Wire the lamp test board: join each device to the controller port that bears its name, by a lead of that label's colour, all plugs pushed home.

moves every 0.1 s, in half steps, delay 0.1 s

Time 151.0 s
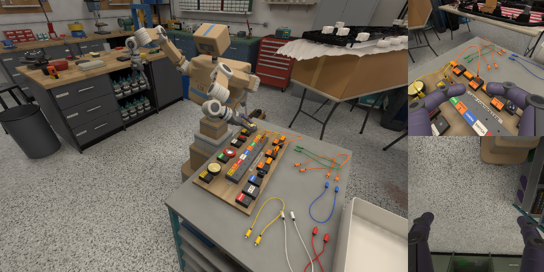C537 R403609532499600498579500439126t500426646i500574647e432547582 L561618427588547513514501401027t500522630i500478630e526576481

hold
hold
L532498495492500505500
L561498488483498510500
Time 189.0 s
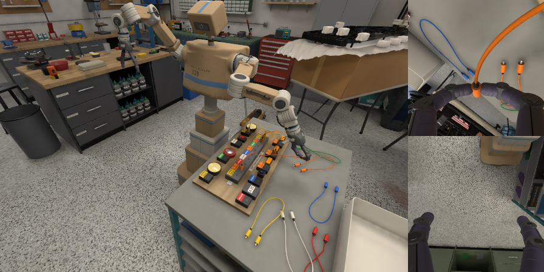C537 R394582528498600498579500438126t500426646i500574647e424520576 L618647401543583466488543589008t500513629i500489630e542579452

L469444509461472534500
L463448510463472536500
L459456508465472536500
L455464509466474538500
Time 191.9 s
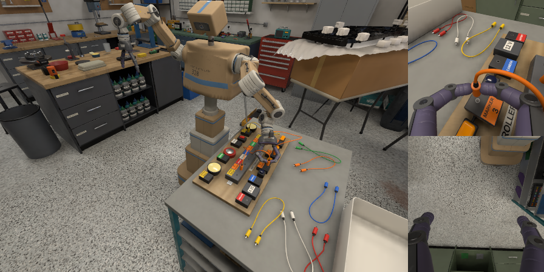C537 R394582528499600498579500438126t500426646i500574647e424520576 L581659405492556418401501510008t500513630i500488631e556576448

L501506510
L501508508
L501506506
L500502504
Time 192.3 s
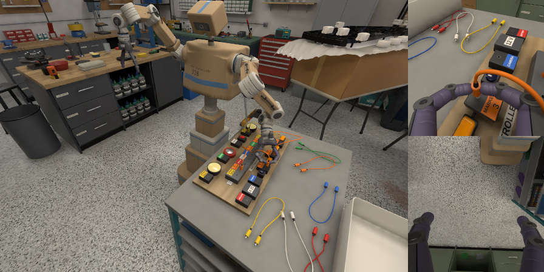C537 R394582528499600498579500438126t500426646i500574647e424520576 L581662406492557418401501510008t500513630i500488631e556577448

L500502504
L500502504
L502502504
L502502504t500488493i500519488
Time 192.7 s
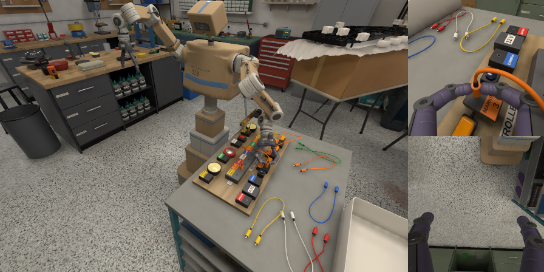C537 R394582528499600498579500438126t500426646i500574647e424520576 L580663406492557418401501510008t500513630i500488631e556578448

L503504506t500486491i500522485
L503506506t500484489i500525482
L502506504t500482487i500527479
L502506504t500481486i500530476
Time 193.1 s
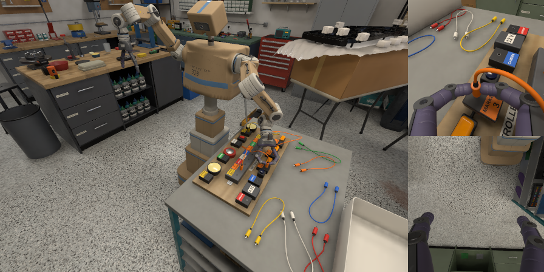C537 R394582528499600498579500438126t500426646i500574647e424520576 L580664406492557418401501510008t500512630i500488631e556578448

L502496504t500480485i500531475
hold
L502496504
hold
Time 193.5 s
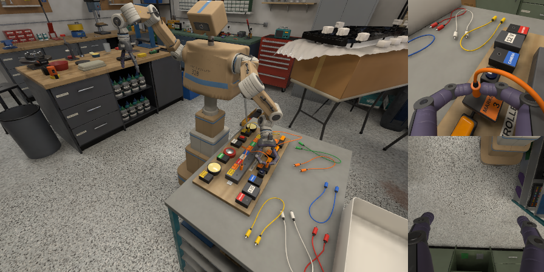C537 R394582528499600498579500438126t500426646i500574647e424520576 L580664406492557418401501510008t500512630i500488631e556578448

hold
hold
Lt500481486i500530476
L503500506t500484489i500526481
L502502504t500487492i500521486
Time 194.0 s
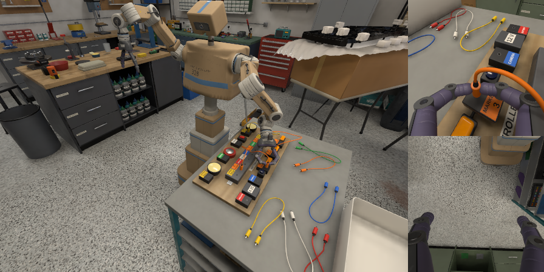C537 R394582528499600498579500438126t500426646i500574647e424520576 L580664406492557418401501510008t500512630i500488631e556578448

L502506504t500489493i500519488
L502510504t500486491i500522485e492510501
L502512504t500484489i500525482e486514503
L502514504t500482488i500527479e488514503
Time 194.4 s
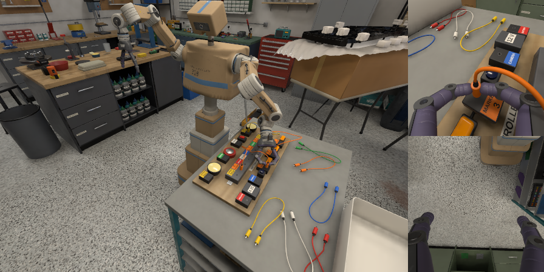C537 R394582528499600498579500438126t500426646i500574647e425521576 L580665406492557418401501510008t500513630i500488631e555580448

Re496498498 L502512504t500481486i500530476e498508500
L502514504t500480485i500531475e506504501
Re498500496 L502516504e510504499
L502520504e510504501
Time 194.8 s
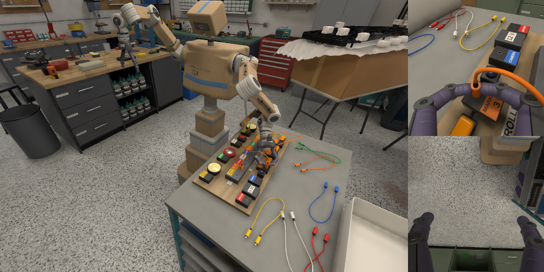C537 R394582528499600498579500438126t500426646i500574647e425520576 L580665406492556418401501510008t500512629i500488631e554581449

L502522502e512502501
L504500500500500500500e500498500
L504498502502500502500
hold
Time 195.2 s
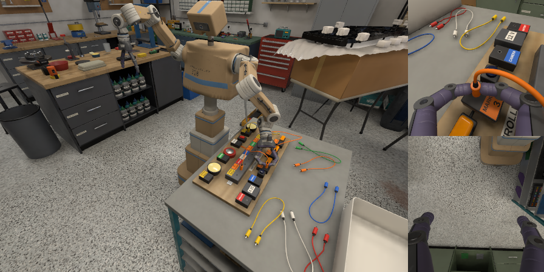C537 R394582528499600498579500438126t500426646i500574647e425521575 L580666406492557418401501510008t500512629i500488631e553581449

hold
hold
hold
L502496504
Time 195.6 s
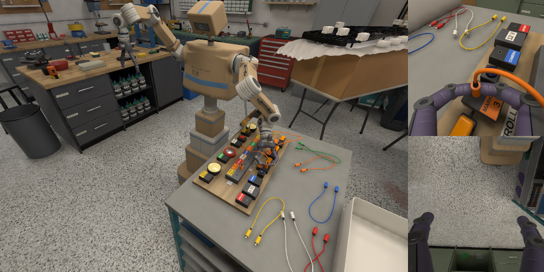C537 R394582528499600498579500438126t500426646i500574647e425520576 L580666406492557418401500510008t500512629i500488631e553581449

hold
hold
hold
hold
hold
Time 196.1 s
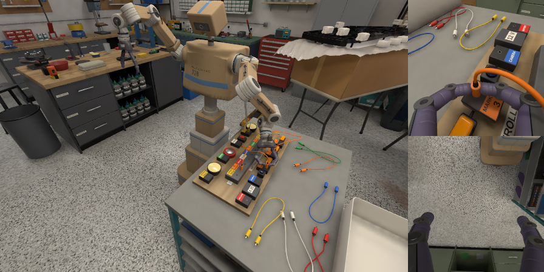C537 R394582528499600498579500438126t500426646i500574647e425520576 L580666406492557418401500510008t500512630i500488631e553581449

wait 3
Lt500487492i500521487
L502498504t500498499i500505499
L502498504500502500500t500502500i500499500
L502500504t500504500i500496500
Lt500507500i500492499
Lt500507500i500492499
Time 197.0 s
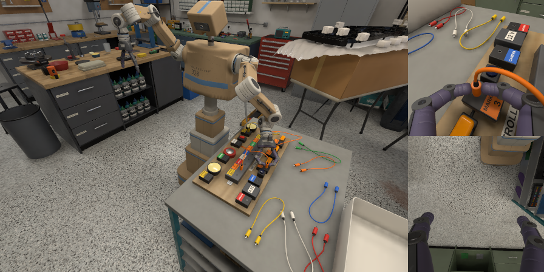C537 R394582528499600498579500438126t500426646i500574647e425520576 L581666406491557418401500511013t500516630i500486631e553582449

Lt500503500i500495500
Li500499500
hold
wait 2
L501494508
